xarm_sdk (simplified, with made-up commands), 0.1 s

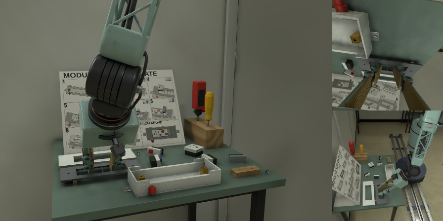R 718 -567 33, 0 -67 -74, 100 1 0, 47. Camera 812 219 344, -33 -92 -20, -94 33 1
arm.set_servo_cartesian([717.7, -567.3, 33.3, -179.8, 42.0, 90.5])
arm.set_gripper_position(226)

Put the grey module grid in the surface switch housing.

arm.set_servo_cartesian([717.7, -567.3, 36.2, -180.3, 42.2, 90.2])
arm.set_gripper_position(174)
